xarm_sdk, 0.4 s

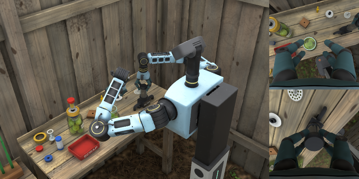R 522 -152 143, 0 0 -100, -86 -51 0, 23, tips 19 -20 130, 19 19 130, -19 26 131, -19 -26 131. L 460 154 288, 48 -15 -86, -30 -95 0, 51, tips 19 34 131, 19 -34 131, -19 -34 131, -19 33 131. Base. Camera -592 1031 1278, 58 -57 -58, -72 -70 -3
right.set_servo_cartesian([521.7, -152.3, 142.6, 179.8, 0.1, -59.5])
right.set_gripper_position(173)
right.move_thumb(18.9, -19.5, 129.8)
right.move_index(18.6, 19.4, 130.1)
right.move_middle(-18.6, 26.2, 130.6)
right.move_ring(-18.6, -25.9, 130.7)
left.set_servo_cartesian([460.1, 154.4, 288.0, 179.8, -30.2, -17.6])
left.set_gripper_position(389)
left.move_thumb(18.6, 33.8, 131.1)
left.move_index(18.6, -33.6, 131.1)
left.move_middle(-18.6, -33.6, 131.1)
left.move_ring(-18.6, 33.4, 131.1)
base.move(0.0, 0.0, 0.0)

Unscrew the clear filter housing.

right.set_servo_cartesian([520.3, -149.8, 145.2, 180.0, -0.1, -62.2])
right.set_gripper_position(230)
right.move_thumb(19.2, -24.4, 130.0)
right.move_index(18.6, 24.5, 130.5)
right.move_middle(-18.6, 31.2, 130.8)
right.move_ring(-18.6, -30.7, 130.8)
left.set_servo_cartesian([459.5, 154.2, 288.3, 179.9, -30.2, -17.6])
left.set_gripper_position(391)
left.move_thumb(18.6, 33.7, 131.0)
left.move_index(18.6, -34.0, 131.1)
left.move_middle(-18.6, -34.0, 131.1)
left.move_ring(-18.6, 33.8, 131.1)
base.move(-0.2, 0.2, 0.0)
